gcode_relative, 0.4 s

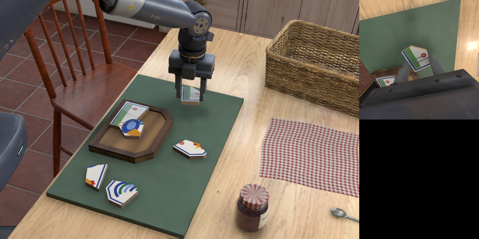R 532 370 77, 1 1 -100, 100 -4 1, 52. Base. Camera 681 -682 849, -13 77 -63, 98 19 3

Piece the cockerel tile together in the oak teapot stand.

G91 G1 X-69.6 Y-74.1 Z0.4 A-0.4 B0.0 C-7.0 S45.6
